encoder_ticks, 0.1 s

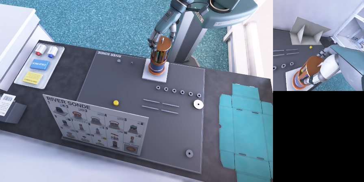R joints 68 0 133 9 14, 248 -400 263, 14 3 -99, 19 -98 0, 80, tips 15 0 124, 25 93 126, 7 96 125. Torso joints 612. Base. Camera 621 -610 732, -35 7 -93, 25 97 -2
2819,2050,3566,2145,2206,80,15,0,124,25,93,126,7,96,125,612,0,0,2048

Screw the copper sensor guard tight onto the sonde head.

2825,2049,3566,2147,2206,79,15,-2,124,25,94,125,7,97,125,612,0,0,2048
